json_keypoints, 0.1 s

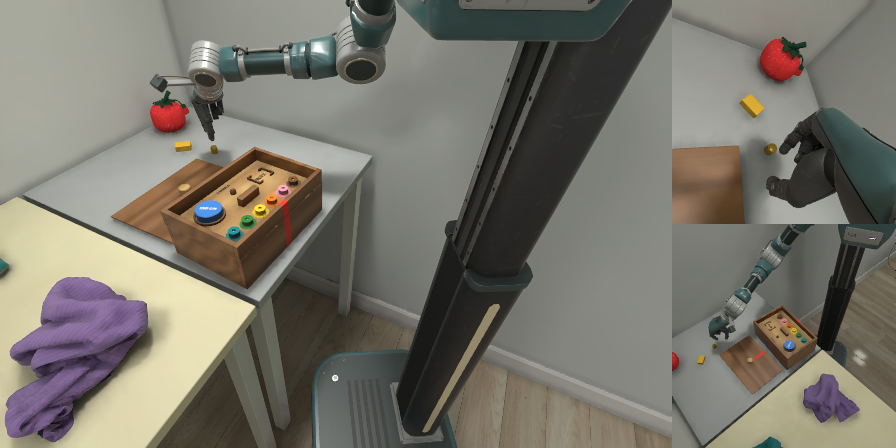R 447 -500 96, -1 0 -100, 42 -91 -1, 17, tips 15 24 125, 15 69 125, 6 43 75, -10 40 66, -21 39 59. Base. Camera 190 375 550, -8 -74 -67, -100 8 3
{"arm": {"points": [448.1, -500.3, 215.8, 438.9, -483.1, 95.9, 454.6, -517.1, 95.7], "thumb": [14.8, 23.6, 124.8], "index": [15.5, 68.9, 125.1], "middle": [6.4, 43.2, 74.8], "ring": [-10.0, 40.1, 66.4], "little": [-20.8, 38.8, 59.5]}, "base": [0.0, 0.0, 0.000]}

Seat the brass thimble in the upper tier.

{"arm": {"points": [454.8, -544.2, 189.6, 446.5, -527.6, 69.6, 462.7, -561.3, 69.6], "thumb": [14.9, 23.6, 124.9], "index": [15.4, 69.1, 125.0], "middle": [6.3, 43.2, 74.9], "ring": [-10.1, 40.2, 66.7], "little": [-20.4, 38.8, 59.4]}}
